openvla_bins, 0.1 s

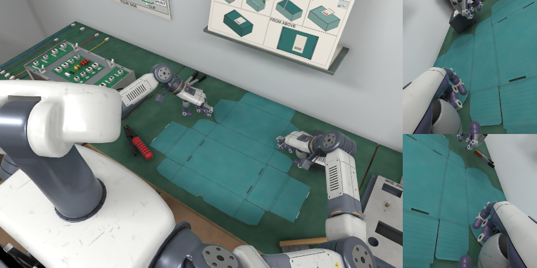R 298 77 1050, -3 55 83, -59 -68 43, 30, tips 16 16 107, 16 78 107, 6 44 74, -10 41 66, -21 39 59. L -10 -68 1184, 18 66 73, -96 -5 28, 29, tips 16 -16 107, 16 -77 107, 6 -43 75, -10 -40 66, -22 -39 60. Base. Camera 913, -5 -64 -77

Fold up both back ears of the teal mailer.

128 128 128 128 128 128 81 128 128 128 128 128 128 128 128 128 128 128 128 128 128 128 128 128 128 128 128 128 79 128 128 128 128 128 128 128 128 128 128 128 128 128 128 128 128 128 128
